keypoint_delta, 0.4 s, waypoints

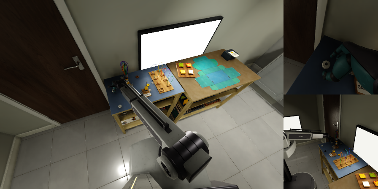R -275 855 626, -33 94 -10, -26 1 97, 30, tips 15 14 122, 15 82 123, 6 36 86, -8 32 78, -18 32 70. Base. Camera 892, 0 84 55, 100 0 0

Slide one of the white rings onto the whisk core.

R497507501500499504502499495t500502500i500500500m500500500r500499499l500500500 B500500500
